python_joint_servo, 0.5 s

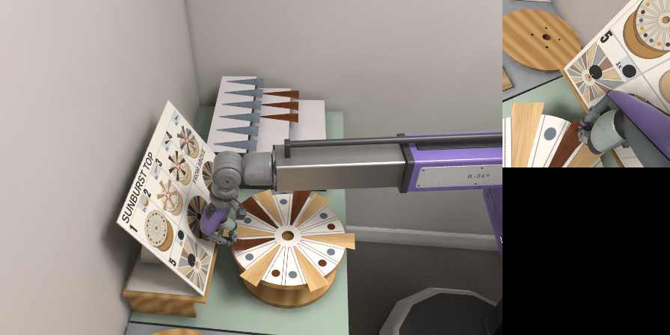R joints -8 90 252 3 -78 -12, 786 119 159, -40 -14 -90, 85 31 -43, 0, tips 14 41 122, 23 52 120, 7 52 123, -8 29 64, -17 31 56. Torso joints 691. Base. Camera 602 826 1109, 12 -71 -69, -99 -13 -4
arm.servo_j([-0.134, 1.567, 0.252, 0.045, -1.364, -0.218])
arm.gripper.move(0.000)
arm.move_thumb(0.014, 0.041, 0.122)
arm.move_index(0.023, 0.052, 0.120)
arm.move_middle(0.007, 0.052, 0.123)
arm.move_ring(-0.008, 0.029, 0.064)
arm.move_little(-0.017, 0.031, 0.056)
torso.move(0.691)
base.move(0.000, 0.000, 0.000)

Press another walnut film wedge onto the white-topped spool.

arm.servo_j([-0.135, 1.555, 0.253, 0.045, -1.352, -0.218])
arm.move_thumb(0.016, 0.052, 0.117)
arm.move_index(0.022, 0.048, 0.119)
arm.move_middle(0.006, 0.045, 0.120)
arm.move_ring(-0.008, 0.029, 0.063)
arm.move_little(-0.017, 0.031, 0.057)
